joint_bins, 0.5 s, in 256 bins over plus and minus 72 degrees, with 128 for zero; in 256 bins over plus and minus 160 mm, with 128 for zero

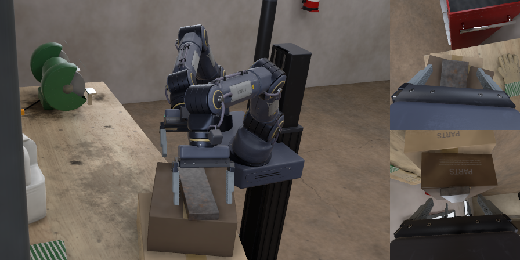R joints -53 64 4 52 11 28 149, 451 425 236, 23 80 -56, -96 27 0, 110. L joints 33 34 8 42 -39 78 45, 511 644 237, 10 39 -91, 96 -26 0, 110. Torso joints 536. Camera 975 1469 851, -42 -80 -43, -90 42 9

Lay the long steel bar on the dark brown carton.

127 93 127 168 130 122 129 255 121 104 127 153 128 133 136 255 128
